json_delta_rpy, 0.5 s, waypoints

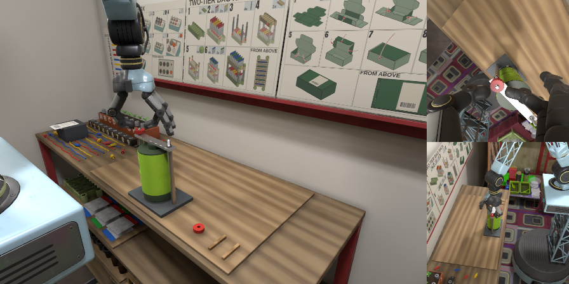R 513 283 1011, 1 0 -100, 69 -73 0, 26, tips 0 -26 157, 30 95 176, 0 23 160, -30 95 176. Base. Camera 81 -400 1275, 69 62 -38, 66 -75 -2

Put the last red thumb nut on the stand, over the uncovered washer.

{"arm": {"position": {"x": -8.8, "y": -99.7, "z": 16.1}, "rotation": {"roll": -0.2, "pitch": 0.2, "yaw": 3.8}, "grip": 0.23, "thumb": {"thumb_x": 0.0, "thumb_y": -4.8, "thumb_z": 0.7}, "index": {"index_x": 0.0, "index_y": 28.3, "index_z": -17.2}, "middle": {"middle_x": 0.0, "middle_y": 4.7, "middle_z": -0.1}, "ring": {"ring_x": 0.0, "ring_y": 28.4, "ring_z": -17.9}}, "base": {"forward": 0.0, "left": 0.1, "turn_left": 0.0}}
